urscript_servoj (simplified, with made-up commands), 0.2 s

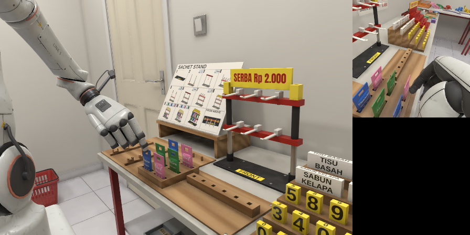R joints -53 3 124 -69 92 143, 440 195 118, 45 0 -89, -1 -100 -1, 38, tips 21 25 177, 22 108 178, 9 61 105, -14 57 94, -30 55 84. Torso joints 382. Base. Camera 89 -515 376, 57 79 -22, 80 -60 -7
servoj([-0.9249, 0.0479, 2.1637, -1.2032, 1.6141, 2.4988])
rq_move(183)
set_thumb([0.021, 0.025, 0.177])
set_index([0.022, 0.108, 0.178])
set_middle([0.009, 0.061, 0.105])
set_ring([-0.014, 0.057, 0.094])
set_little([-0.030, 0.055, 0.084])
set_torso([0.382])
set_base([0.000, 0.000, 0.0000])

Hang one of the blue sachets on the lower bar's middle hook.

servoj([-0.9212, 0.0514, 2.1676, -1.1937, 1.5978, 2.5016])
set_thumb([0.021, 0.024, 0.177])
set_ring([-0.015, 0.057, 0.093])
set_little([-0.030, 0.056, 0.084])
